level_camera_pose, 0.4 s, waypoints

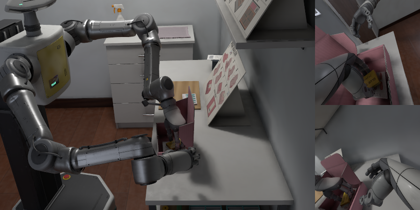R 40 733 983, -2 47 88, 100 0 2, 64, tips 12 11 134, 25 91 135, 6 91 135, -11 91 132. L 31 823 1169, 0 100 0, -49 0 87, 44, tips 13 -19 134, 25 -80 136, 7 -80 136, -11 -79 131. Base. Camera 1659, -2 48 88, 100 5 0
R510683496498547588600500502064t500500500i500500500m500500500r500500500 L508706542500600500451500587044t500500500i500500500m500500500r500500500 B500500500

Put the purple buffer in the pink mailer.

R510683496498547588600500502065t500499500i500501500 L508706542500600500451500587061t499507500i500491500m500491500r500489500
